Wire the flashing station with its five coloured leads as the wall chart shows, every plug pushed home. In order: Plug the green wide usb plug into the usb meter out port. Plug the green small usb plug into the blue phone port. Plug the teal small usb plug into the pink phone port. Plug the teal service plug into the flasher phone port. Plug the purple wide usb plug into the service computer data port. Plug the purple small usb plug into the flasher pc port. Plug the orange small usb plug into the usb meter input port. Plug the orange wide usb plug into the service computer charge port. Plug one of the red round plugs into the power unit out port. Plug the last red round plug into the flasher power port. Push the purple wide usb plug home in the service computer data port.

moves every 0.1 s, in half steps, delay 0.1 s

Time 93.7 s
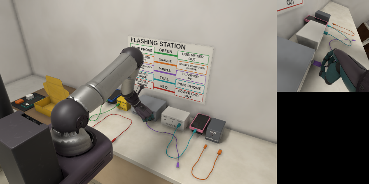C528 R510688514508594534580514441000t518539606i519555608m506545564r490543556l478542551e492569454

R505496504
R505496505
Rt501505498
Rt501506497i501494496m500500499
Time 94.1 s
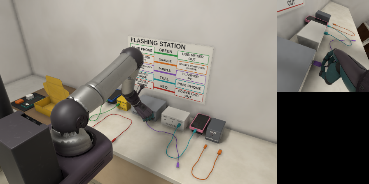C528 R511687514508594534580514441000t517539606i519555608m506545564r490543556l478542551e492569454

Ri501493496
Rt501507496i501492495
Rt502508496i502491495
Rt502509495
R502498501
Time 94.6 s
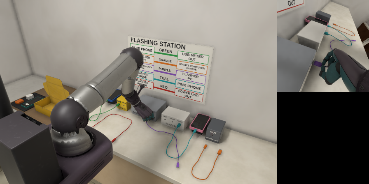C528 R511687515508594534580514441000t517540606i519555608m506545563r490543556l478542551e492569454

R504496507i499490494
R507496512
R508494517
R507494519
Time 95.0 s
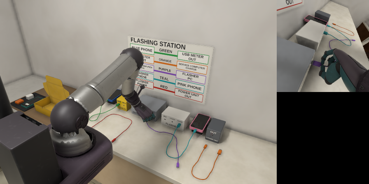C528 R511688514508594533579514441000t518540606i523555609m506545563r490543556l478542551e492570454

R505494520
R505496520
R505496518
hold
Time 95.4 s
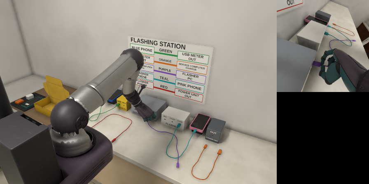C528 R512688515508594533579514440000t518540606i524555609m506545563r490543556l478542551e493571455

R505494518
hold
hold
R504496509
R503498503
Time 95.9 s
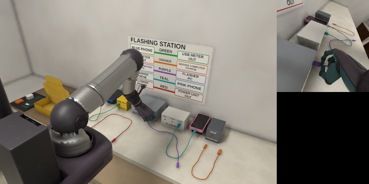C528 R512688515508594533579514440000t518540606i524555609m506545563r490543556l478542551e492571455

R501498498
R499498496
Rt500505497i496493495m500500502r500499502l500499501
Rt500498499i496500497m500500506r500496504l501498503
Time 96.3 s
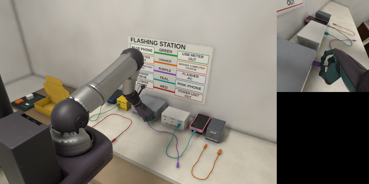C528 R512688515508594534579514441000t518540606i524555609m506545563r490543556l478542551e493570455

Rt500494501i496505499m500497509r500498508l501498507
Rt501493501i499507500m500499508r500499507
Ri498507501m500500506r500500505
Ri499503500l500500502
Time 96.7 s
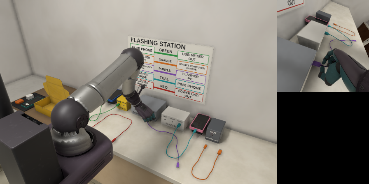C528 R512688515508594534580514441000t518535606i519559608m506543571r490540563l479539557e493570454

Rr500500502
Rr500500501l500500501
hold
Rt500501500
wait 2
R498492493501500496500
R497482489500500494500
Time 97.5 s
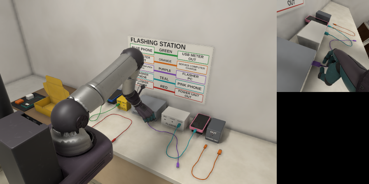C528 R512688515508594534580514441005t518533607i518562608m506544574r490540566l479539559e493570454

R493470481501502488500
R492462475504506485500t499503500i500496500
R492464469509512482500t499502499i500498499
R495472465516518480500t499502500i500497500
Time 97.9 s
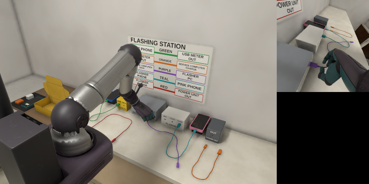C528 R511683512515592535579509440003t518534607i518560608m506544574r490540566l479539559e490566454

R500482463521522477500t500502499i500497499r500500499
R503488459523526475500t500501500i500499500r500501500
R505492460523528475500t501501499i501497499m500500499r500500499
R507494458520532479500t500498500i500500501m500500501r500500501
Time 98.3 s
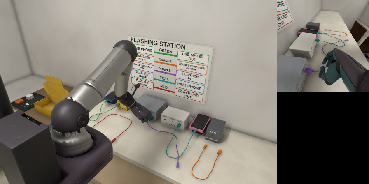C528 R511680506533585542572507431000t517536606i518558607m506544574r490540566l479539559e486562456

R509496459514534485500t500501499i500497499m500500499r500500499l500500499
R516498457507538491500t500500501i500501501m500500501r500500501l500499500
R520498456501542498500t500500501i500501500l500500501
R522500456498544501500l500500501
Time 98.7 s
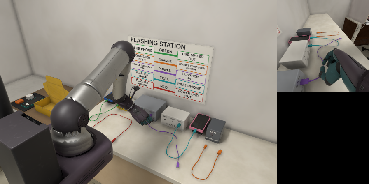C528 R514679499548578540557507418000t518536606i519557607m506544574r490540566l479539559e484563457

R524500457496546505500
R524502457496546507500
R524500457498546508500
R525502455498544508500
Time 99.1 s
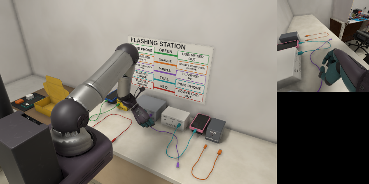C528 R518679492555580524533506406000t517536607i519558608m506544574r490540566l478539560e487566456

R525500455498544508500
R525502455497544510500
R526500457500546508500
R526502457500546508500
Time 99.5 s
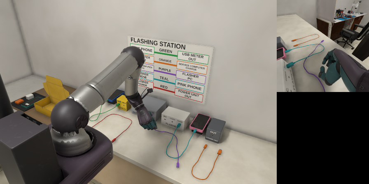C528 R522680484555583509507506400000t517536607i519558608m506544574r490540566l478539560e493568453

R526502457500546508500
R525500455500546508500
R524500457502544509500
R524500457502544509500
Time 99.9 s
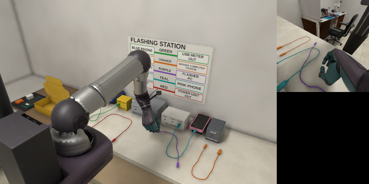C528 R526680477552585494480506402000t517536607i519558608m506544574r490540566l478539560e500571450

R526502457502544509500
R527502456502546507500
R527500456504546507500
R525500455504546507500
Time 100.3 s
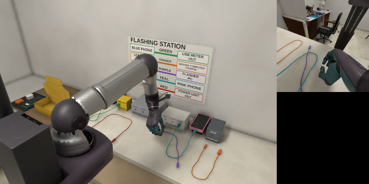C528 R530681470545588484457505410000t517536607i519558608m506544574r490540566l478539560e506573444

R525500455504546507500
R524502457504544507500
R526500457507544506500
R526500457507544506500
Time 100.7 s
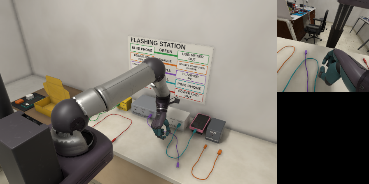C528 R534681462535590474432505427000t517536607i519558608m506544574r490540566l478539560e513575437

R527500456507546506500
R525502455507546506500
R525504455507546506500e540518438
R525506455505546504500e541524434
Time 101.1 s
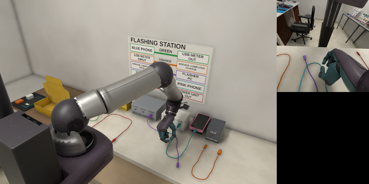C528 R539681454524592469415505448000t517536607i519558608m506544574r490540566l478539560e520576429

R525510455503546503500e538528430
R525514453502546501500e536532429
R525516453502546501500e534536429
R523520453502546501500e531538426
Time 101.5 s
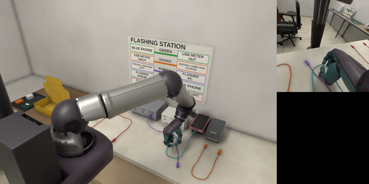C528 R543683447513593466404504473000t517536607i519558608m506544574r490540566l478539560e526580417

R523520453502544501500e526536428
R522520452499544502500e521538431
R521520454499544502500e517536432
R520518458500542500500e515534438
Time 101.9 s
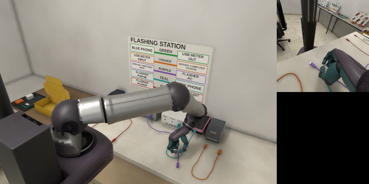C528 R547687439503593464400503499000t517536607i519558608m506544574r490540566l478539560e531586405

R515514467500534500500e512526447
R511510476500524500500e506520462
hold
R502502494
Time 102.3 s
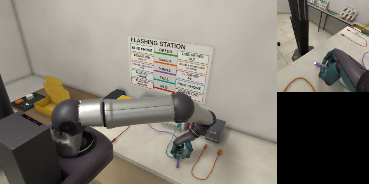C528 R549689433496593464402503518000t517536607i519558608m506544574r490540566l478539560e533591396

R499500498
hold
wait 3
R496498501
hold
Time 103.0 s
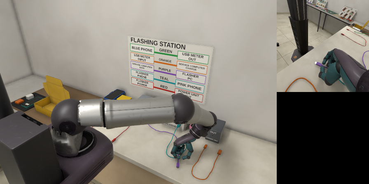C528 R549690433496593464402503519000t517536607i519558608m506544574r490540566l478539560e534592395

hold
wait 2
R494504500
R489512503
R481524507
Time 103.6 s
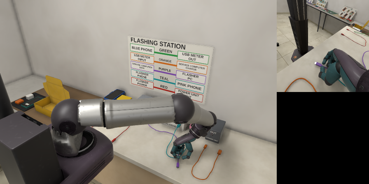C528 R549690433496593464402503519000t517536607i519558608m506544574r490540566l478539560e534592395

R479532509
R481532507
R488528505
R493520502
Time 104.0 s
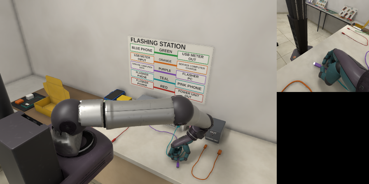C528 R546695435496593464402503519000t517536607i519558608m506544574r490540566l478539560e533595396

R496514499502500501500
R495508495
R496504491
R496502491
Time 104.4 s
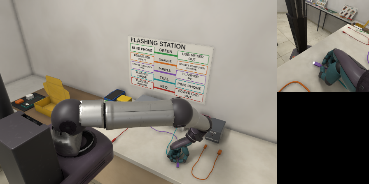C528 R546698435496593464402503519000t517536607i519558608m506544574r490540566l478539560e533597396

R496502493
R497502495
hold
Rt500504501i500496501
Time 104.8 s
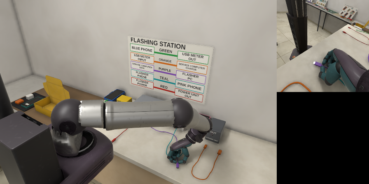C528 R546698434495593465402502519000t517536606i519558607m506544574r490540566l478539560e533597395

hold
Rt500504500i500496500
Rt500499500i500499500
Rt501502498i501497498m500500499r500500499l500500499
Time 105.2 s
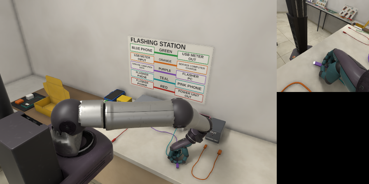C528 R546698434495593465402502519000t518539607i519555608m506544574r490540566l478539560e533596395

Rm500500497r500500497l501500497
Rt500503498i500497498
R499496498m500500497r500500497
R499492498t500504498i500496498m500500497r500500497l500501498
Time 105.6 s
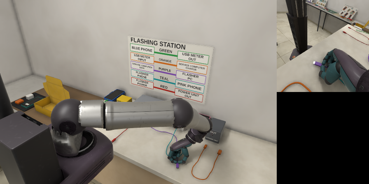C528 R545698434495593465402502519000t518539606i519555607m506544572r490540564l479539558e533597395

R499484498t500505498i501495498m500500497l500500498
R496476499t500504498m500500497r500500497l500500498
R496470499t500503498i500496498m500500497r500500497l500501498
R498468499m500500497l500501498
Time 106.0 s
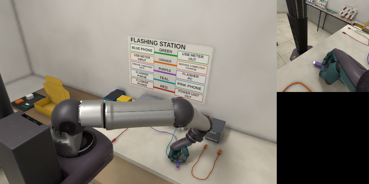C528 R546696433496593465402502519000t518539606i519555608m506544569r490540561l479539555e533595395

R498470499i501496498m500500497r500501498l500501498
R498476499r500501498l500501498
R496484499
Rm500501499r499501499
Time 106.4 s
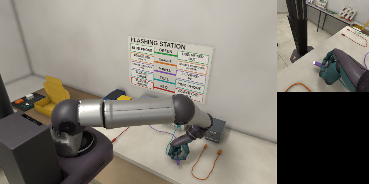C528 R545692434496594465402503519000t518539606i519554608m506544565r490541558l478541553e534591393

hold
hold
R494498498500494500500
R488498499500488500500
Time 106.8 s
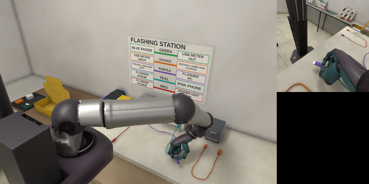C528 R545691433496593465402502519000t518539606i519554608m506545564r490542557l478541552e534591393

R475496499500476500500
R465496501500468500500
R456496500499460502500
R454496500499456502500
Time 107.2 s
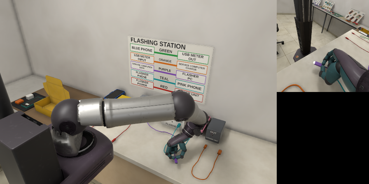C528 R542690433500594465400502505000t518539606i519554608m506545564r490542557l478541552e533589395

R452494501499454502500
R452494501499454502500
R452494499499454502500
R452496499499452502500
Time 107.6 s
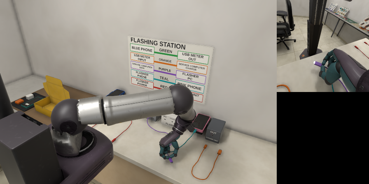C528 R534690434509593466402501478000t518539606i519554608m506545564r490542557l478541552e533585399

R452496499498452501500
R454496502498454499500
R454496508496454499500
R457496513494454498500
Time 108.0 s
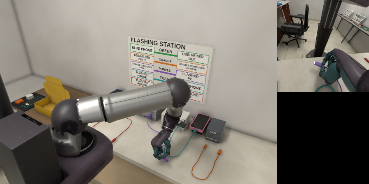C528 R527689434518593469412501452000t518539606i519554608m506545564r490542557l478541552e531582404

R461498520493454496500
R464498525491456493500
R465500530492456492500
R462498531490456491500
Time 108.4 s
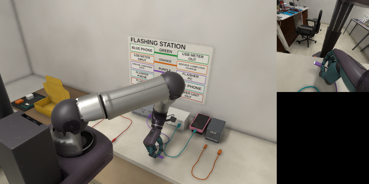C528 R521689438528591471428500430000t518539606i519554608m506545564r490542557l478541552e528580413

R464498532491456489500
R465498530492456490500
R465500530493456488500
R465500530495454488500
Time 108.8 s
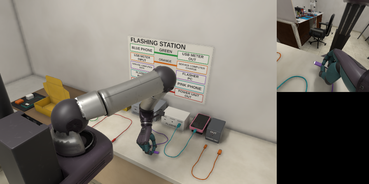C528 R516689444541588476449500414000t518539606i519554608m506545564r490542557l478541552e522579425

R465500530495454486500
R467498530495454488500
R471498531497456489500
R478498533497456489500
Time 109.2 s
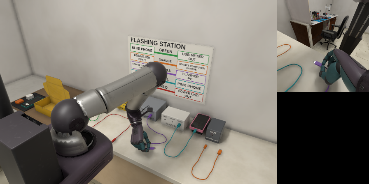C528 R510689449553584486474500403000t518539606i519554608m506545564r490542557l478541552e515579436

R491498539499454489500
R504496545501454490500
R516496548502454492500
R524494550504454495500e481490516
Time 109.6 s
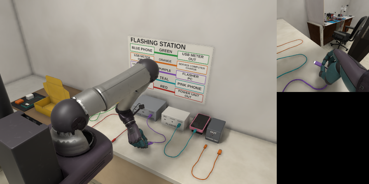C528 R509689457559580500501500400000t518539606i519554608m506545564r490542557l478541552e508578444

R525492551503454497500
R527492551502454499500
R527492551502452501500
R529490552502452501500
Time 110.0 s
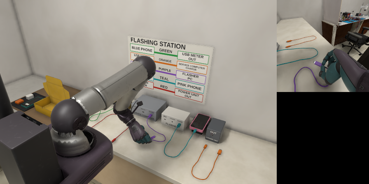C528 R514688467558579517527501404000t518539606i519554608m506545564r490542557l478541552e505576447

R527490553502452501500
R527490553502454501500
R527490551499454502500m500500499r500501499
R528490549498456506500
